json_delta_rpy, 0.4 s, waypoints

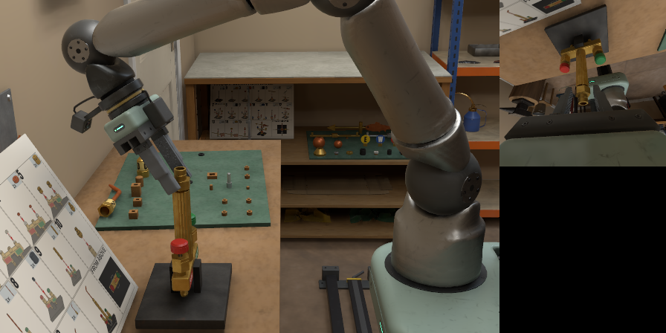R 450 100 203, -52 11 -85, -20 -98 -1, 40. Base. Camera 291 985 549, 5 -94 -35, -100 -5 -2

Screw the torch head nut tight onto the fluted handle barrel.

{"arm": {"position": {"x": -3.6, "y": 2.3, "z": 1.0}, "rotation": {"roll": -2.4, "pitch": -12.5, "yaw": 39.5}}, "base": {"forward": -0.1, "left": 0.0, "turn_left": 0.0}}
